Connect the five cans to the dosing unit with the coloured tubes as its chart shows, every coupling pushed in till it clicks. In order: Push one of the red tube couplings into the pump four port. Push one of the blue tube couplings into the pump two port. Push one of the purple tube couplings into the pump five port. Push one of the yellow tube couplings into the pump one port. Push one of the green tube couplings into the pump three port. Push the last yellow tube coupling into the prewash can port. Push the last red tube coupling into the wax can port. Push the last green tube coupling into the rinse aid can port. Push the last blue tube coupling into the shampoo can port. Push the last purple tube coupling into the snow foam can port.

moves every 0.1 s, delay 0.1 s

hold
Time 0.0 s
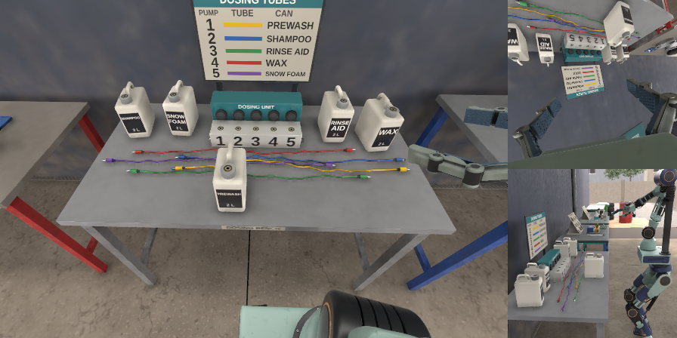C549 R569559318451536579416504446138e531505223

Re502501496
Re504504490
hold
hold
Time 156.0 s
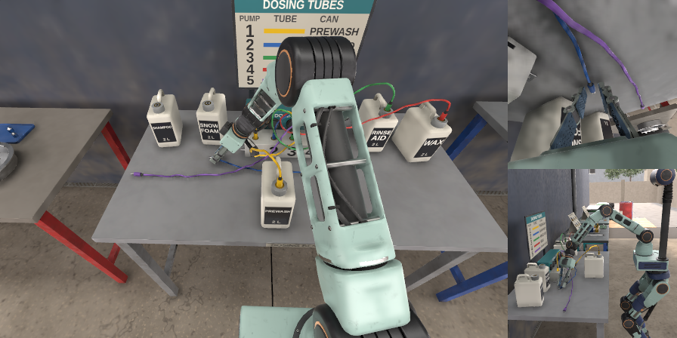C549 R463661405448583520463500407030e518542330

R500502499
hold
R500500500500500500470
hold
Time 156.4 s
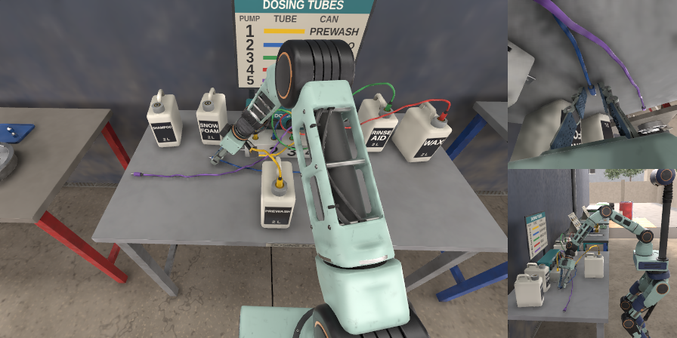C549 R463662405448583521463500407030e518542330

hold
hold
hold
hold
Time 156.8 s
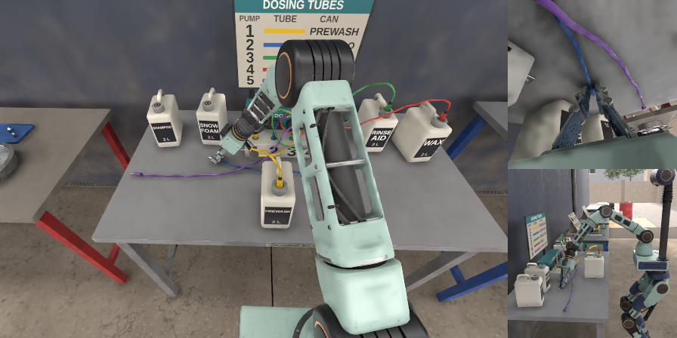C549 R463662405448583521463500407014e518542330

hold
hold
R504485498500500499500
R508469497500498499500
R507460497499492496500
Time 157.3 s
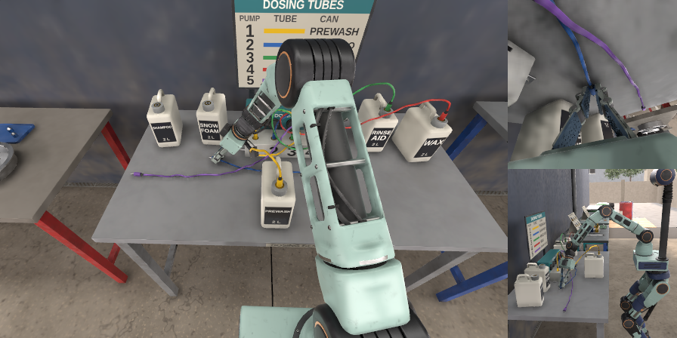C549 R464660404448583521463500407014e518540328

R503463498497486493500
R498468499497484491500
R496474499498483490500
R495477499499483490500
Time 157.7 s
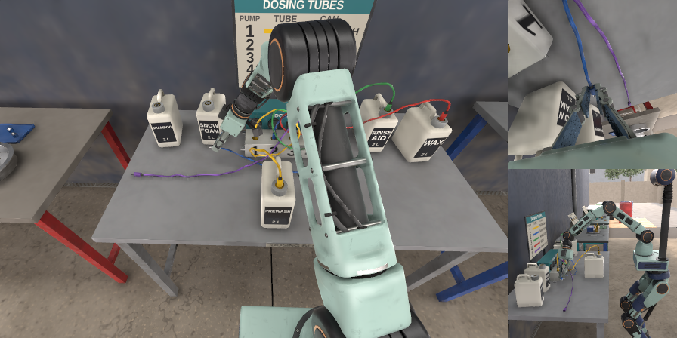C549 R465644403453588510479500402014e513534324

R494478500499484490500
R494479500500484489500
R493479499500484489500
R492479499501484490500
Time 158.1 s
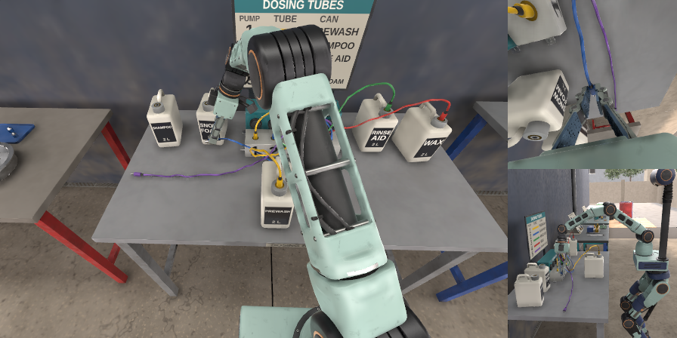C549 R463634403466594499505500400014e507537323

R492479499502483490500
R493479499502483490500
R492480498503484490500
R492481498504484491500
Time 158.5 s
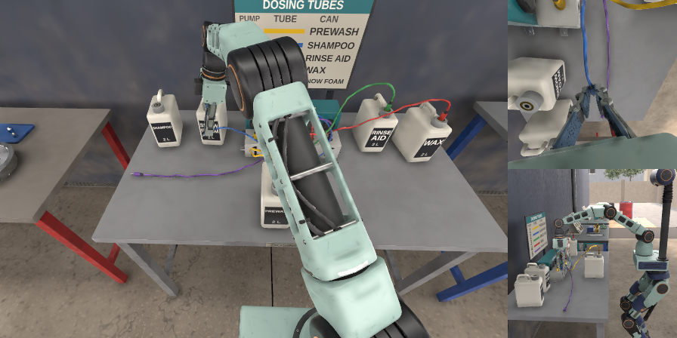C549 R460625403481598494529500404014e500541324

R492481498504483491500
R492481498504483492500
R492482498504484492500
R492481498505484492500
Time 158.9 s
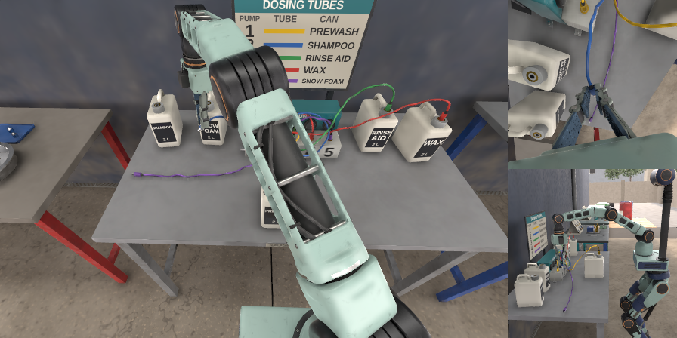C549 R456617402495600497552500415014e494543322

R491482499506483493500
R491482499507482493500
R491483499507483494500
R490485500507483494500
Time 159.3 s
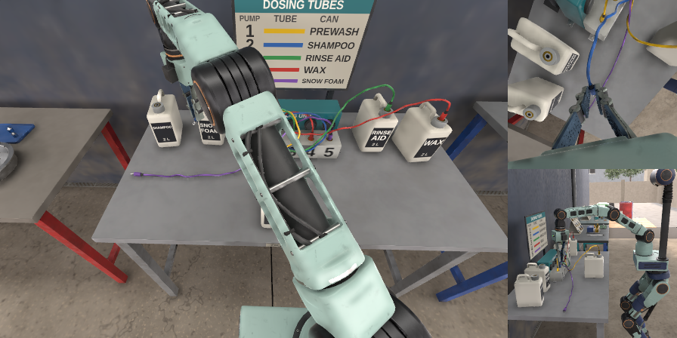C549 R453609401506600506572500431014e490542318

R490485501507483494500
R489486501507483495500
R489486502508483496500
R488488503508483497500
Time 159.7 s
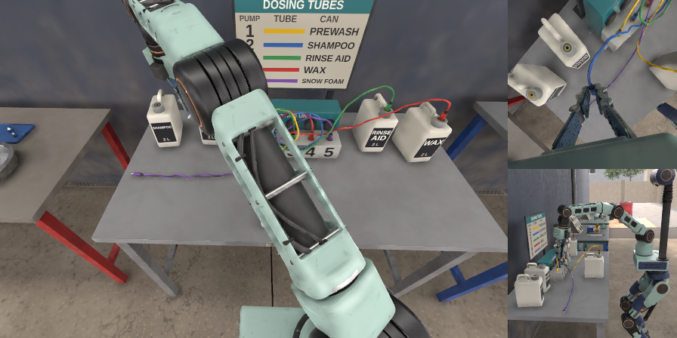C549 R448603401511598519587500451014e487537313

R488489503508482497500
R487491504508482497500
R488492505508483498500
R487494506508482499500
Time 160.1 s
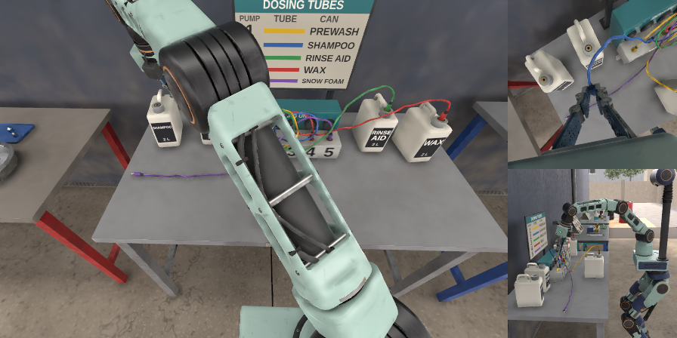C549 R443598403508594533597500476014e487531307

R488495506508482500500
R488496507508482500500
R488497507508483500500
R488500508508483501500
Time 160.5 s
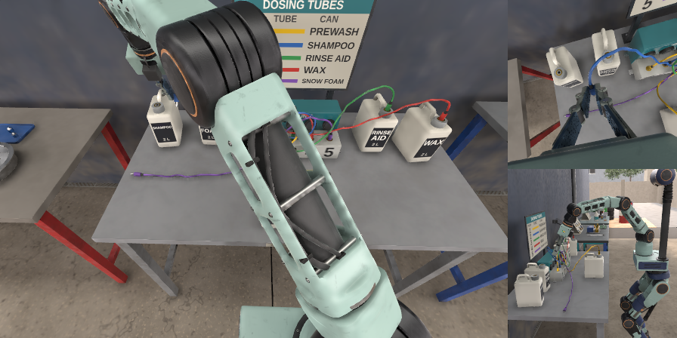C549 R437596406497589546600500506014e490525302

R488500509508482501500
R487502510508483502500
R486502511510484503500
R483504513511485505500
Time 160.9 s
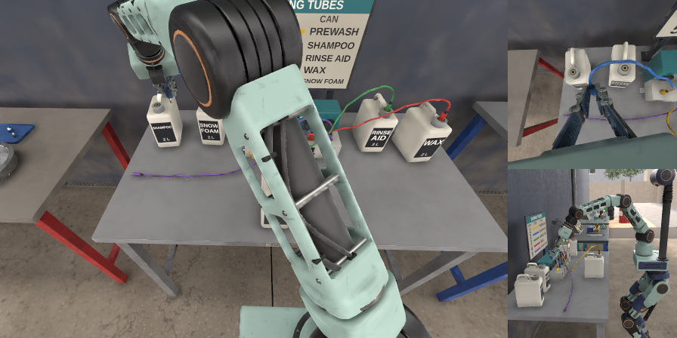C549 R432596411483583554595500531014e494522302

R480505516512486506500
R477508519514488507500
R475511520515490508500
R474516523513491507500
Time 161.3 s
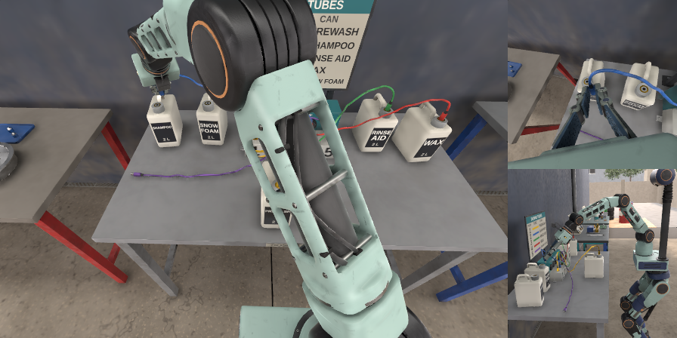C549 R424599417467571562588500547014e496523304

R475520526510493506500
R481520523506496504500
R488516515503498502500
R494508507501499501500
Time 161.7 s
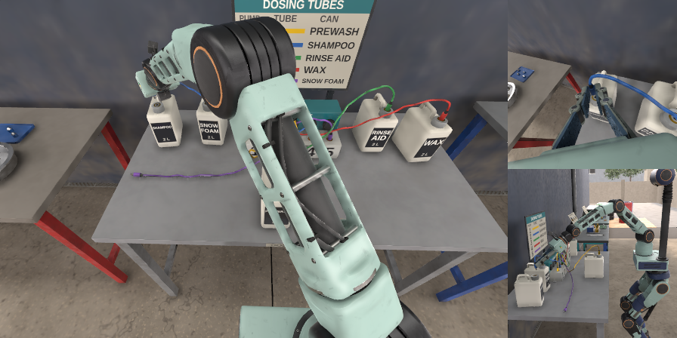C549 R414606427455558568583500555014e493532312

hold
hold
hold
R500501500
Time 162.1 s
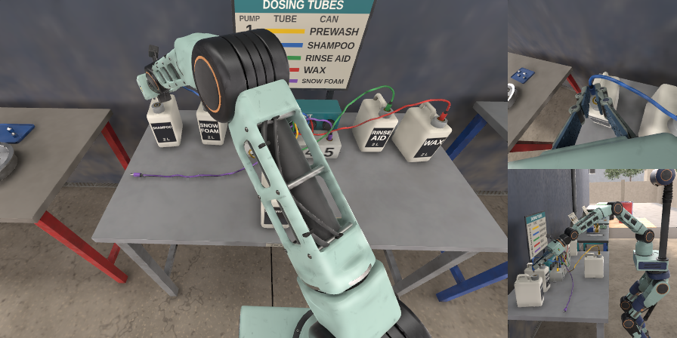C549 R413608429454557568583500556014e493535315

R500502500
R501507498501500500500
R502510497
R502510498502500500500
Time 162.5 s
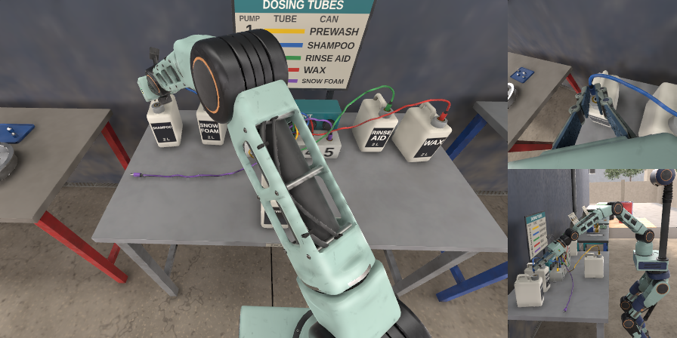C549 R413611428454557568583500556014e492535314

R501507499
R501507499
R500507500500500499500
R500508500
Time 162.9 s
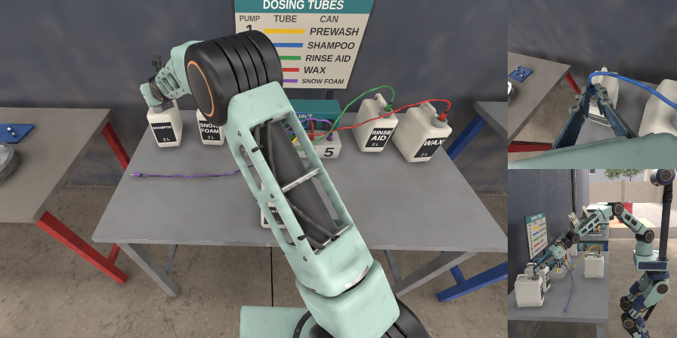C549 R414614428454556569583499556014e491535314

R499509500
R500513499
R500517499
R500519499
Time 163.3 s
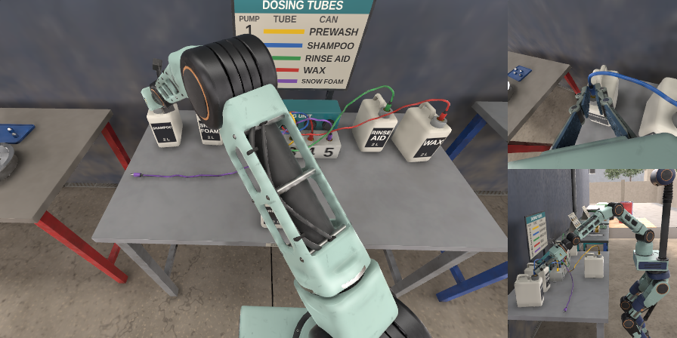C549 R414616428454555570583498556014e489536314

R501521498
hold
R500518499
R500514499
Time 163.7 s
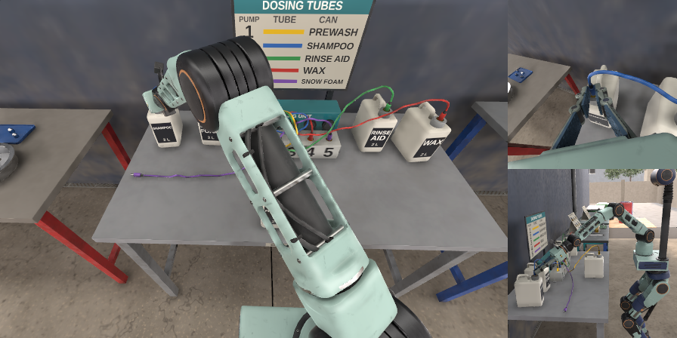C549 R414616428453552571583498556014e488537314

R500509500
R499506500
R499504500
R499503500
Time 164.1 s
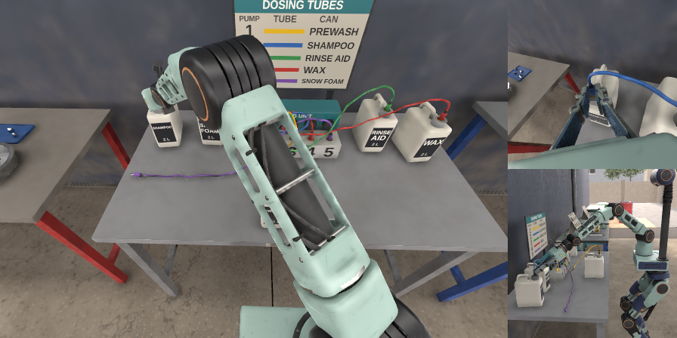C549 R414616428454555570583498556014e489536314

hold
hold
R500508499
R500513499
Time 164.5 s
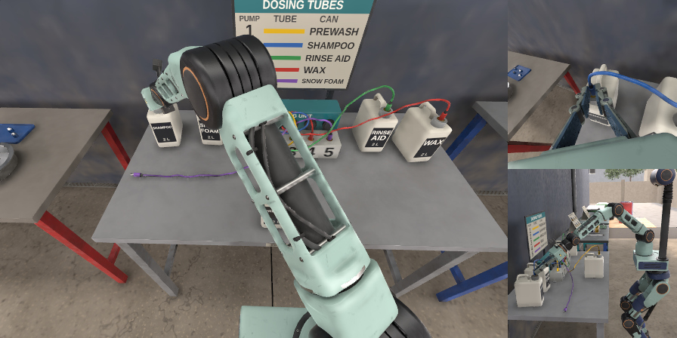C549 R414616428454555570583498556014e489536314

R501519498
R501523498
R501524498
hold
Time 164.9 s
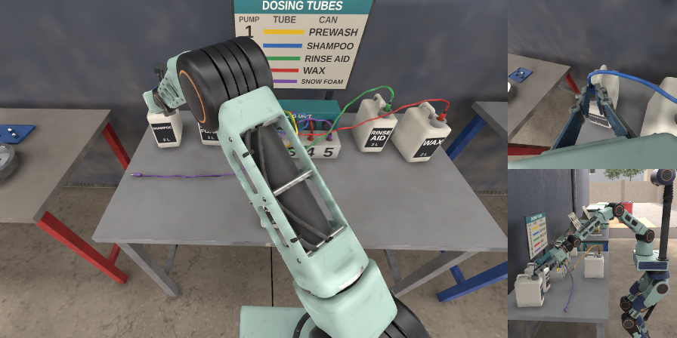C549 R414617428453552571583498556014e488537314

hold
R501518498
R501512498
R500506499
R500502499
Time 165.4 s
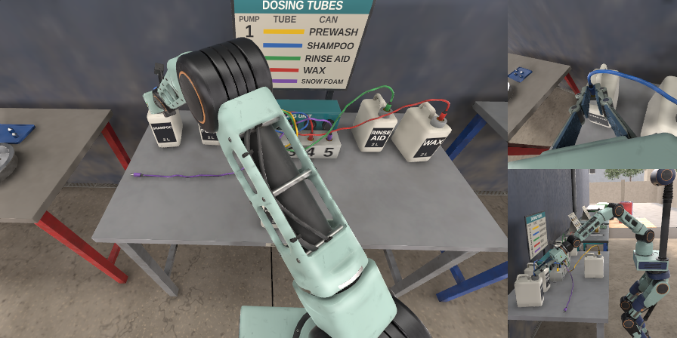C549 R414618428453553571583498556014e488537314

R500500500
R500499500
hold
hold
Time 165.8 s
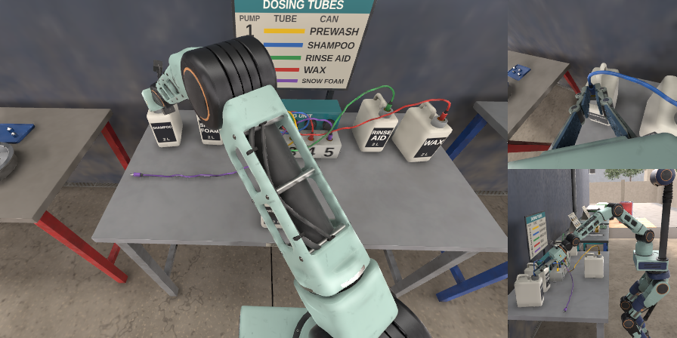C549 R414617428454556569583498556014e489537314

R500499500500500500516
hold
R500500500
hold
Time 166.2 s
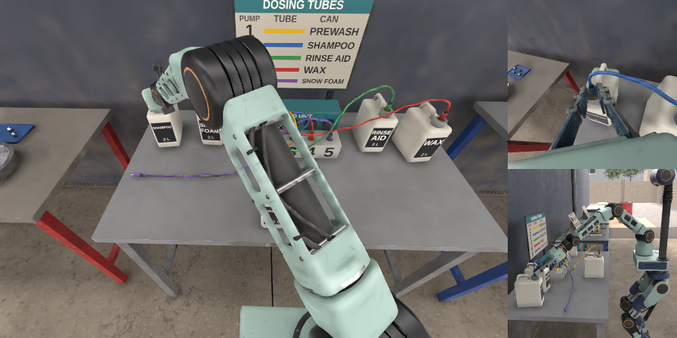C549 R414617428454556569583498556027e489537314

R504496494
R511488483
R516481472497501498500
R519481463492503495500
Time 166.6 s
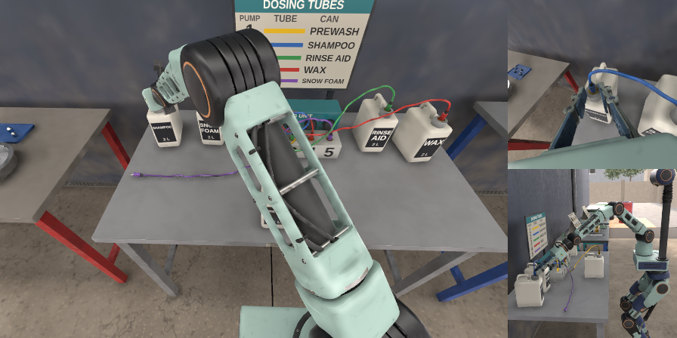C549 R416615425454556569583498556030e491533311

R517487462488505492500
R514494467485506491500
R510499472484508491500
R508500475485510492500
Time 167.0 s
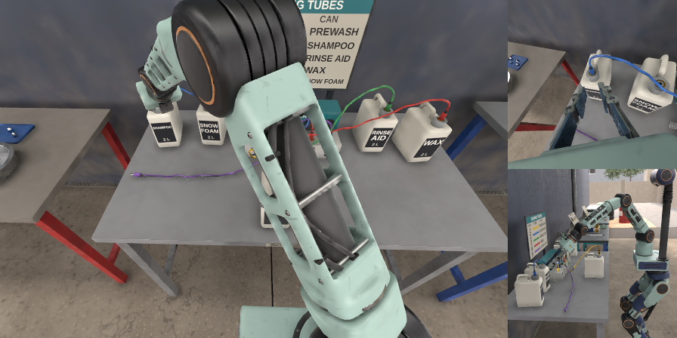C549 R423609410464570562586499551030e494522301

R505500477487513493500
R505502482488515495500
R504503485489517496500
R503502486491518497500
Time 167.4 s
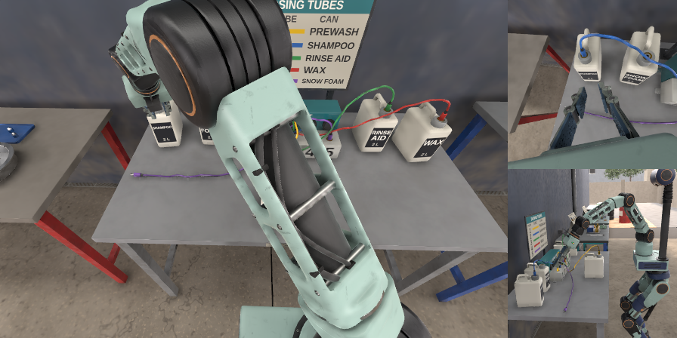C549 R426609399483585550595499532030e487523296

R502502486492518498500
R503502488492517499500
R503503488491517499500
R503503488491517500500
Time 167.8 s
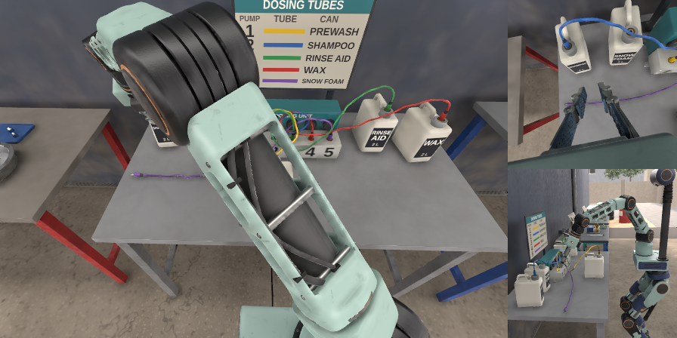C549 R427609394496590543600500509030e483526296

R502504488491517500500
R503504488491517501500
R502505487491518502500
R502506488491517502500
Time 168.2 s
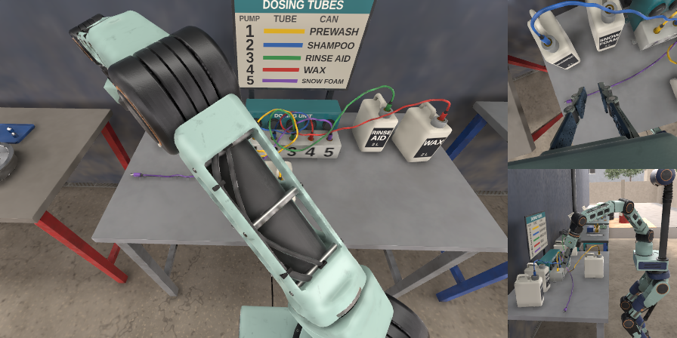C549 R428611388505595530599500484030e479531299

R500507488491517502500
R499509488491517503500
R497509489492517504500
R496510491492517505500
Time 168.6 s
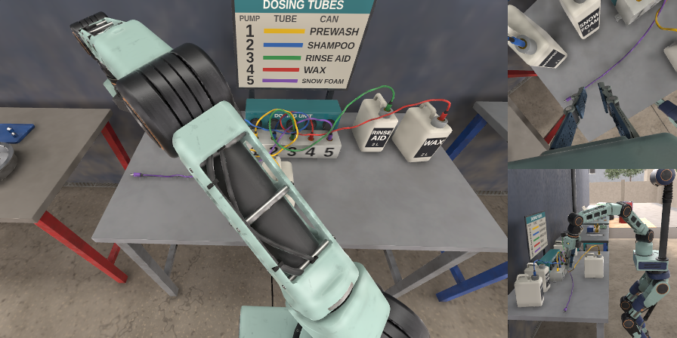C549 R428614383508598516591499459030e477536303

R494512493492517506500
R492513495492516506500
R491512497492516506500
R490513500492516507500
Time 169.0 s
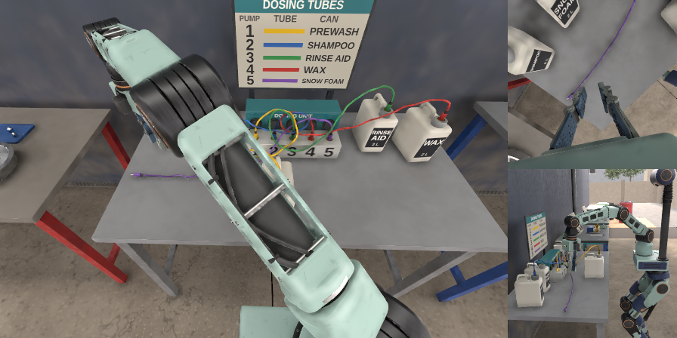C549 R425618380502600503578500437030e477541307

R489513502493516508500
R489513504494516508500
R488512504494516509500
R488512505494516510500
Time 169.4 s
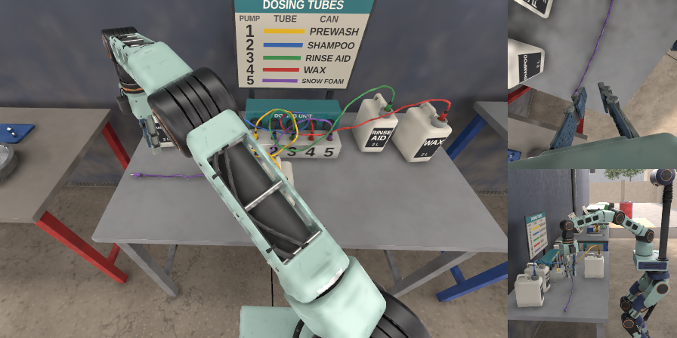C549 R421624380492599493561500421030e478547313

R488512505495516510500
R489513505495516510500
R488513504496516511500
R488513505497516511500
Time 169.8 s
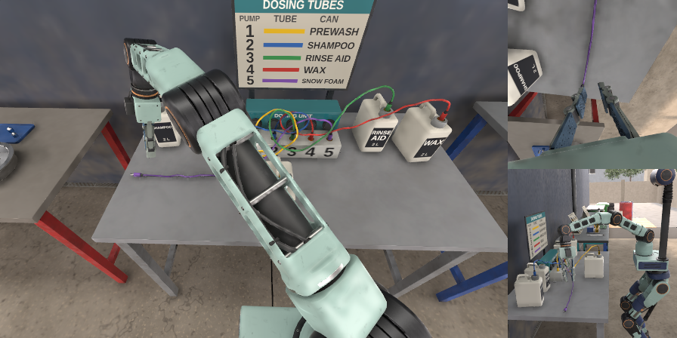C549 R416629382475596489539500408030e481549317

R488513504497516511500
R489514503498515511500
R489515503499515511500
R489514503499516511500
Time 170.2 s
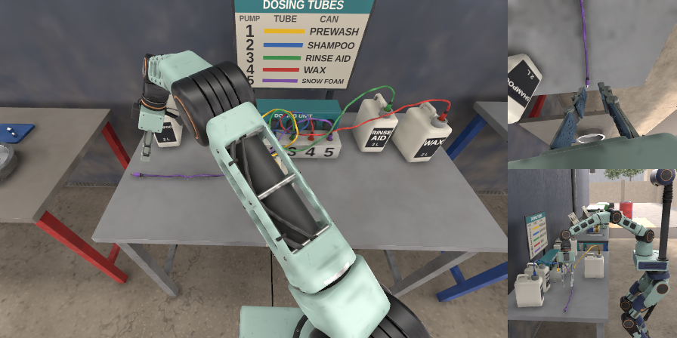C549 R411635384458591493517500401030e484545317

R488517502500516510500
R488520502501515509500
R489522501501512507500
R491523501500508504500
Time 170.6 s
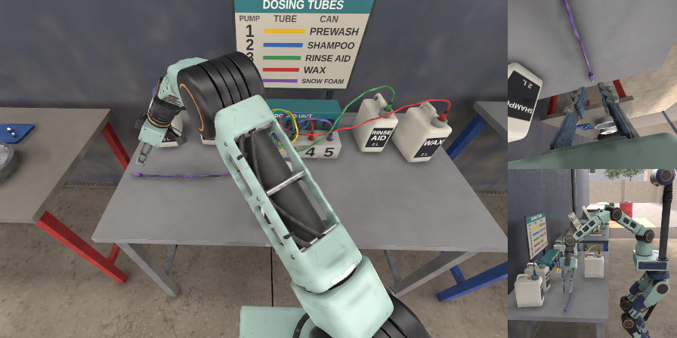C549 R405643385445583504493500400030e486543317

R493517500500505502500
R496508500
hold
hold
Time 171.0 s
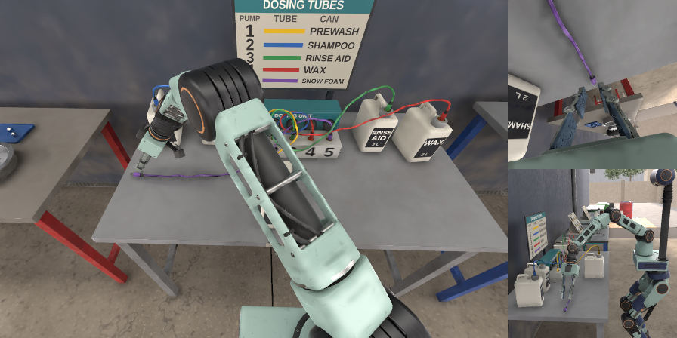C549 R403650385442581509485500401030e486545318

R493507500500498500500
R486514500500497500500
R483519500500497500500
R487518501500497500500
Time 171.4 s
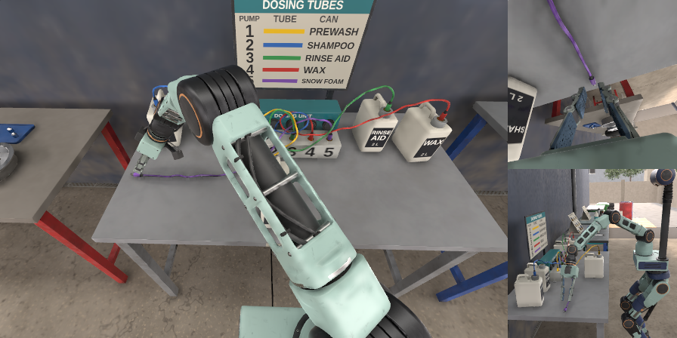C549 R400653386442581507487500401030e484549319

R491517501
R495516501
R497512500
R498508501
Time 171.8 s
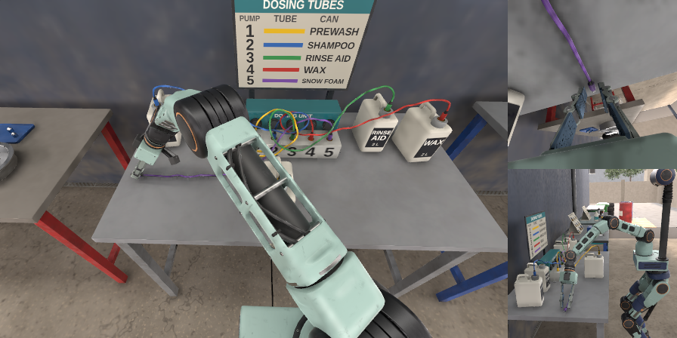C549 R395660386442581505490499401030e481557321

hold
R499502500
R500501500500500500470
hold
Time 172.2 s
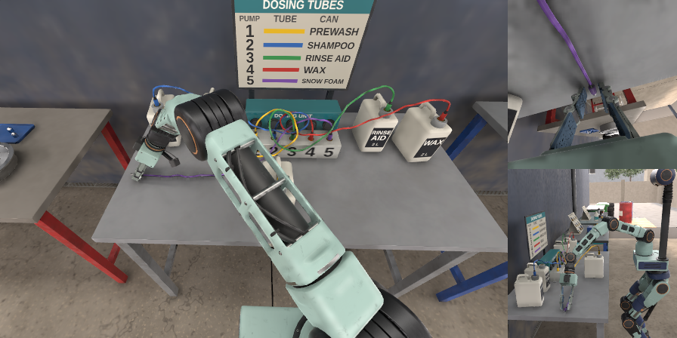C549 R395662386442581506490500401030e480558322

hold
hold
hold
hold
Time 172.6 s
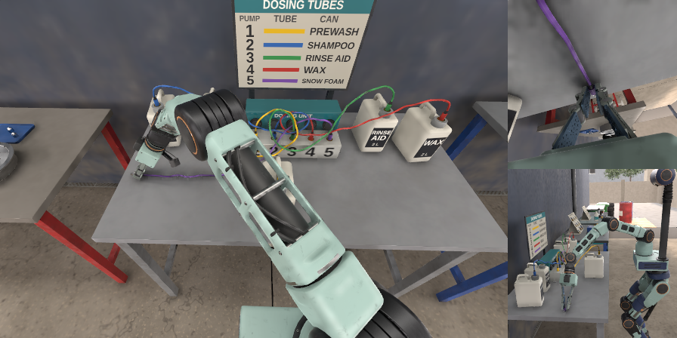C549 R395663386442581506490500401014e480558322

hold
hold
R505485499
R511469498500499499500
R517456497500495497500
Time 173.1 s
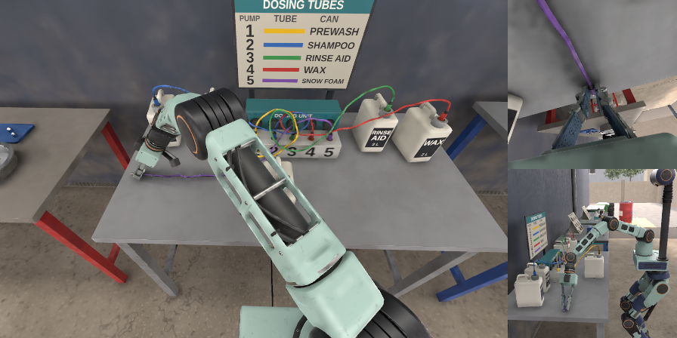C549 R396661386442581506490500401014e481556321

R520454495500490494500
R520458495500486492500
R518463495500484490500
R516469496500483490500
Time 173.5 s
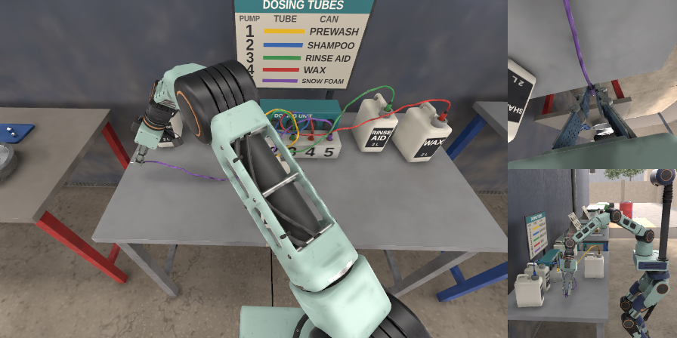C549 R403641384447585499503501400014e485545317

R514472496501483490500
R514473496502483490500
R513474495502483490500
R513474495503483490500
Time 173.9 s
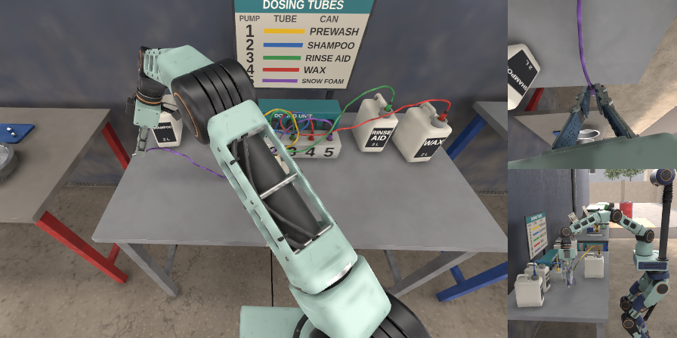C549 R410628382461592490527501404014e484545317

R513474495504483490500
R514473494504483491500
R514474494505484491500
R514473494506484491500
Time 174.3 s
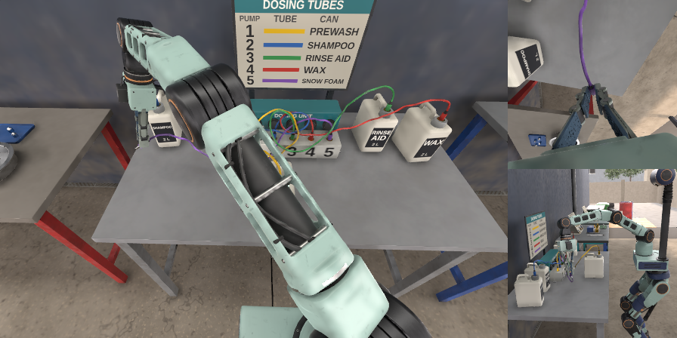C549 R416617380477596487551501414014e482546316

R514472493506483491500
R516473493506483492500
R516473493507484492500
R517471493508484492500
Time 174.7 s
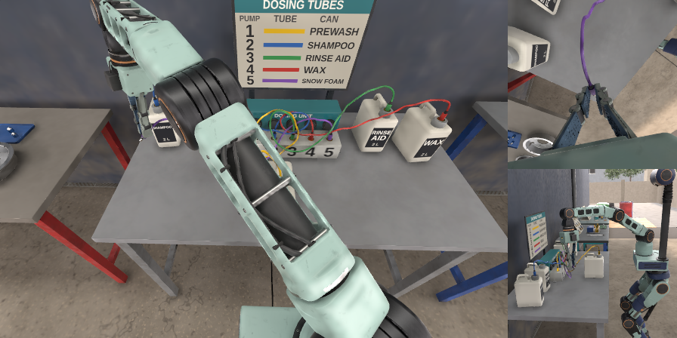C549 R422605377491599492571501429014e481542312

R518472493508484493500
R520472495509484493500
R521472495510484494500
R522473496510485494500
